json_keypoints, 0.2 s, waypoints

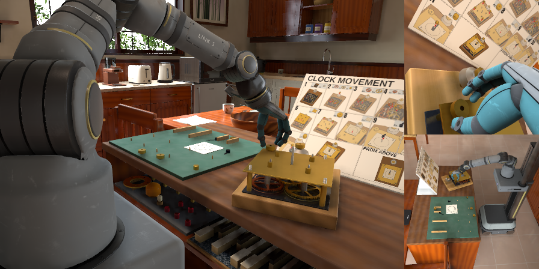R 599 77 108, -1 1 -100, 90 -43 -1, 31, tips 12 17 104, 21 60 105, 6 61 105. Base. Camera -28 -344 323, 65 71 -26, 74 -67 1
{"arm": {"points": [599.7, 75.6, 228.5, 575.6, 87.8, 108.8, 621.7, 66.0, 108.2], "thumb": [11.6, 16.8, 104.4], "index": [20.7, 60.2, 105.3], "middle": [5.7, 60.7, 104.8]}, "base": [0.0, 0.0, 0.000]}

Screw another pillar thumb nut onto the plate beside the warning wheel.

{"arm": {"points": [598.2, 78.7, 230.1, 573.9, 74.6, 109.9, 624.2, 80.9, 110.2], "thumb": [12.3, 17.4, 104.4], "index": [19.7, 60.9, 105.3], "middle": [5.6, 61.1, 104.7]}, "base": [-0.2, 0.2, 0.000]}
